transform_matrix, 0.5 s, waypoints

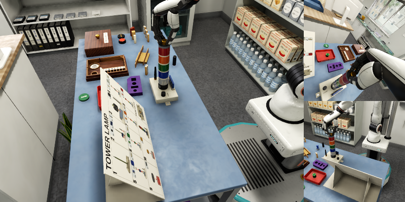R 573 -275 292, 2 -4 -100, 59 -80 4, 14, tips 19 48 176, 33 82 177, 8 85 178, -14 61 79, -31 60 72. Base. Camera 806 457 710, -16 -68 -71, -97 25 -2
matrix: 0.806 0.592 0.018 0.573 0.592 -0.805 -0.037 -0.275 -0.007 0.041 -0.999 0.292; gripper: 0.014; thumb: 0.019 0.048 0.176; index: 0.033 0.082 0.177; middle: 0.008 0.085 0.178; ring: -0.014 0.061 0.079; little: -0.031 0.060 0.072
base: 0.000 0.000 0.000

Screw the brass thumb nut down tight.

matrix: 0.889 0.458 0.019 0.574 0.458 -0.888 -0.050 -0.275 -0.006 0.053 -0.999 0.296; gripper: 0.000; thumb: 0.030 0.080 0.164; index: 0.031 0.070 0.173; middle: 0.008 0.071 0.171
